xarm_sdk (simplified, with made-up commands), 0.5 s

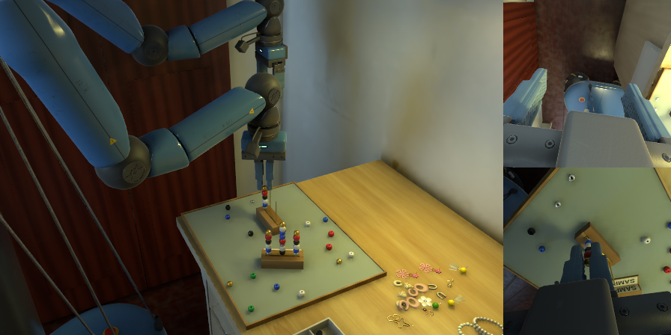R 498 -101 99, 0 0 -100, 89 -46 0, 11. L 645 204 196, 0 0 -100, 0 -100 0, 94. Base. Camera 141 -957 695, 30 80 -51, 93 -37 -3
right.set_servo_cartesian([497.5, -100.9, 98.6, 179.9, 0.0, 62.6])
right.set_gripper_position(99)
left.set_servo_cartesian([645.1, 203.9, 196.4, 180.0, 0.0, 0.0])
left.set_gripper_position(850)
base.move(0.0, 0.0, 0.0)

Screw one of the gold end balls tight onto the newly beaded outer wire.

right.set_servo_cartesian([500.2, -103.1, 98.2, 179.8, 0.1, 42.7])
right.set_gripper_position(75)
left.set_servo_cartesian([645.2, 203.8, 196.5, 180.0, 0.0, 0.0])
